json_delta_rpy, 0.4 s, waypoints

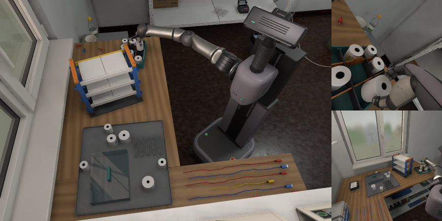R 219 -788 101, 0 0 -100, -37 -93 0, 44, tips 12 10 104, 20 67 105, 5 67 105, -8 36 47. Base. Camera 896 322 1207, -35 -42 -84, -77 64 0

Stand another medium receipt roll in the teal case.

{"arm": {"position": {"x": 0.8, "y": 0.4, "z": -12.2}, "grip": 0.36, "thumb": {"thumb_x": 0.6, "thumb_y": 18.0, "thumb_z": -3.0}, "index": {"index_x": -1.0, "index_y": -9.3, "index_z": -1.1}, "middle": {"middle_x": 0.1, "middle_y": -9.4, "middle_z": -2.0}, "ring": {"ring_x": 0.0, "ring_y": 0.0, "ring_z": -0.1}}}
